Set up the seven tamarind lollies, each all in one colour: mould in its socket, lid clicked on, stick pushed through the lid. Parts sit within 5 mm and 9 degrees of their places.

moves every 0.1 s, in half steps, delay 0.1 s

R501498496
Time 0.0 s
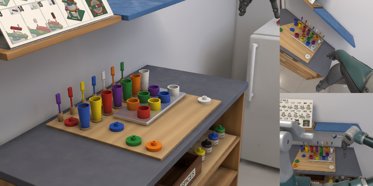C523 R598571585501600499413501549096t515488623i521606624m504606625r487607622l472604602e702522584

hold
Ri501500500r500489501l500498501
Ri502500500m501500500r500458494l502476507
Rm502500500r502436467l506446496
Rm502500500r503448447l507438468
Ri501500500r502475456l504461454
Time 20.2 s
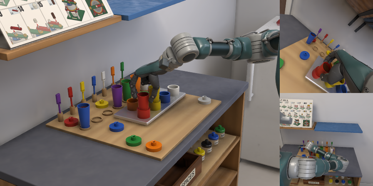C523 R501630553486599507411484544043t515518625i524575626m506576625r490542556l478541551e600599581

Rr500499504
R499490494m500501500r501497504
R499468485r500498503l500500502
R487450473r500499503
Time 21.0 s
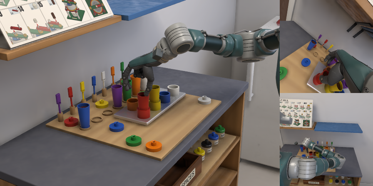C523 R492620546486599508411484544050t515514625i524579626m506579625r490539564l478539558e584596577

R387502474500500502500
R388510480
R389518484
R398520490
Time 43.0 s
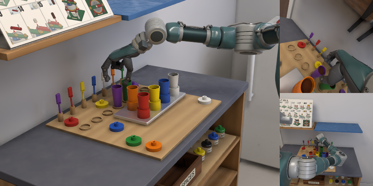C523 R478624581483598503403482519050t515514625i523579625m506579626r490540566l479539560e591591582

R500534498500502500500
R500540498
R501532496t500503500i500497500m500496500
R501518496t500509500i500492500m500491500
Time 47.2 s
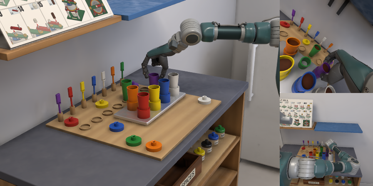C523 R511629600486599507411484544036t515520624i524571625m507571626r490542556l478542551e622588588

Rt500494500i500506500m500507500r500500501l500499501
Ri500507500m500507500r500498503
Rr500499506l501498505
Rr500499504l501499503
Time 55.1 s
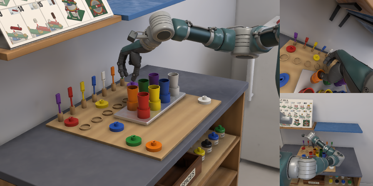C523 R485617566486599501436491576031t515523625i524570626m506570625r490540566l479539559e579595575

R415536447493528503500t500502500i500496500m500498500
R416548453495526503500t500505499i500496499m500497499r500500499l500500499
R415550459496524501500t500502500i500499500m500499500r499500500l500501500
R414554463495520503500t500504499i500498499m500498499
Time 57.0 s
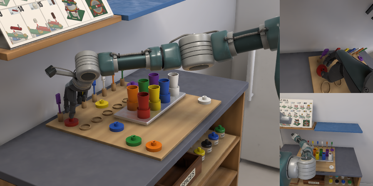C523 R441640549483598498468497595023t515528625i524566625m506566626r490540566l478539560e541586533

hold
R504498499
hold
hold
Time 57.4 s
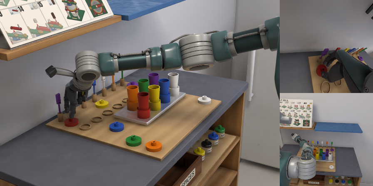C523 R441640549483598498468497595023t515528625i524566625m506566626r490540566l478539560e541586533

R500512498
R500524500t500504500i500498500m500497500e493492484
R500526500t500506500i500496500m500495500e493490484
R502514500502500502500t500506500i500496500m500495500e495496493
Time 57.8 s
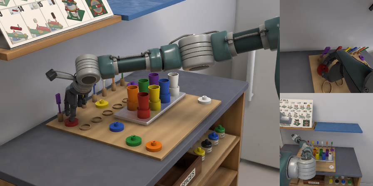C523 R441644550483598498468497595018t515531625i524564625m506564626r490540566l478539560e541586532

Rt500506500i500495500m500494500e497500495
R505502497t500500499i500495500m500495500
Ri500495500m500494499
Ri500495500m500499499
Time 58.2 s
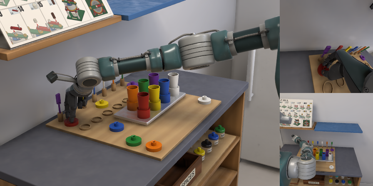C523 R440644550482598498468496595012t515532624i524559625m506559626r490540566l478539560e541586532

Ri500495500
Rt500503499i500499499m500498499
Rt500507499i499498499m500496499r500500498l501500499
Rt501511497i499497498m500494498r500500497l501500497
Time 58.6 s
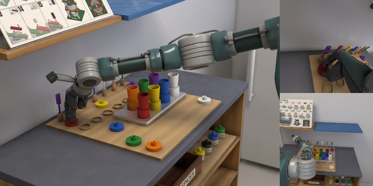C523 R440644550482598498468496595011t515532624i524557625m506559625r490540566l478539559e541586532

Rt501511497i499495498
R504496499500498500500m499493498r500500497l501500497
R509486498500494500500r500500497l501500498
R519470498500488500500l501500498e522496558
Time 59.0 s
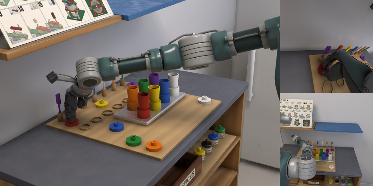C523 R441644550482598498466496594008t516534624i524556625m506557625r490540562l479539556e542586534

R538458494498480500500t500506498i499497499m500497498r500500497l500500498e538496590
R555450493500476500500t500507498m501496498l500500498e550496601
R570444490500474500500t500508498i499496499r500500497l500500498
R580438488500472500500t500510497m500495498r500501498l500501498
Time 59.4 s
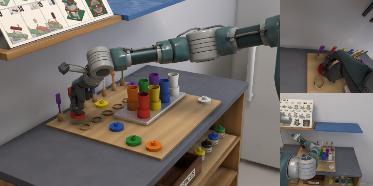C523 R449636549482598496455496589008t516534624i524556625m506557625r490540559l479539554e548586548

R590436491498470500500
R591438493498468500500r499501499l500501499
R595442496500466498500r499501499l500501499
R597448496500464498500
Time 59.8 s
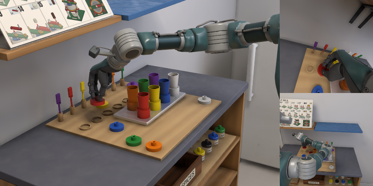C523 R467624547484598491437496578007t516534624i524556625m506557625r490541558l479541552e563585567

R598458502500464498500
R598468509498462500500t499509497r500501499l500501499
R597478517498462500500
R595486524500464500500
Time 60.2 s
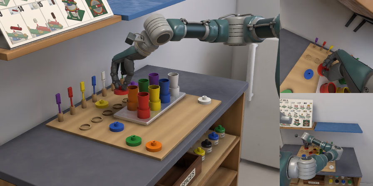C523 R486617548487598488420497560007t516534624i524556625m506558625r490542557l478542551e580583580

R579492525500472498500
R557496520500482498500
R530498511500490500500t499506499i499497499m500496499r500501499
R512500503500496500500r500501500
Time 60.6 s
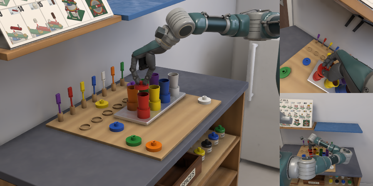C523 R501615553489598486411497545008t515534624i524556625m506558625r490542556l478542551e601581588

hold
Rm500496498
hold
hold
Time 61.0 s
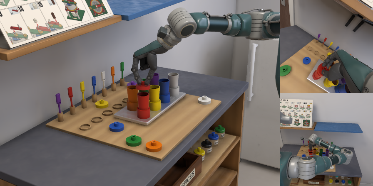C523 R501616553490598485410497544008t515534624i524556625m506558625r490543556l478542551e601581588

R500498498
hold
R498498498
hold
hold
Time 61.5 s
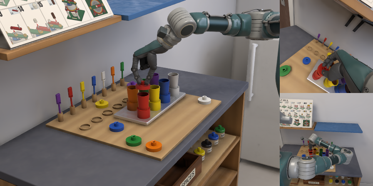C523 R501615553489598485410497544008t515534624i524556625m506558625r490543556l478542551e601581588

hold
R499514496509500496500
R499528494516500493500
R498530491513500495500
R499520494
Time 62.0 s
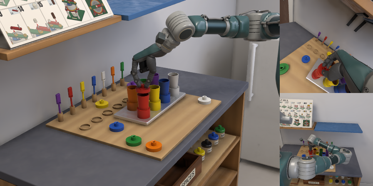C523 R501619553492599492410497544008t515534624i524556625m506558625r490543556l478542551e599582588

R502516498
R502518498
R500518498498500498500
R499518496497500495500
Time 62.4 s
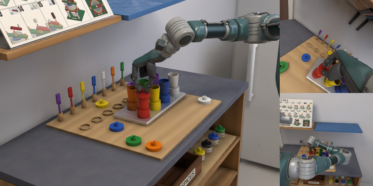C523 R501623553493599493410497544008t515534624i524556625m506558625r490543556l478542551e598583587

R498518498497498493500t500508497i499498499e492498498
R498524498498498491500t500509497e492500498
Rt501510497i500498499m500496499e498502500
Rt501511497i500497499m500496499
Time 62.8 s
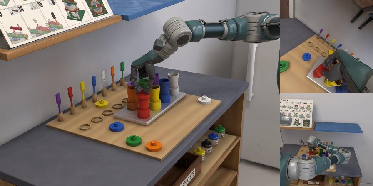C523 R501623553496600491410500543008t515533624i523555625m506557624r490543556l478542551e597583587

hold
Ri499497499
R503522497
R503526497498500498500
R503532497497500495500
R501534496
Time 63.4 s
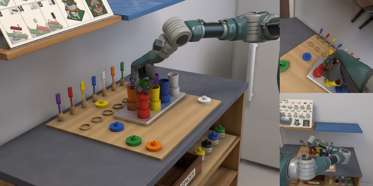C523 R501624553497600491410501543008t515533624i523555624m506556624r490543556l478542551e597583587

hold
R503532497499500496500
hold
hold
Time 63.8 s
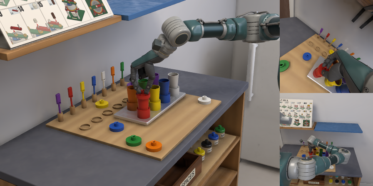C523 R501624553498600490410502543008t515533624i523555624m506556624r490543556l478542551e596583587

R503520497t501509498m500497500
R503508497t500503499i500499500m500499500
R503500497t500499500i500501500m500501500
R502492492t500498500i500502500
R493488474502500500500t500498500i500502500m500503500
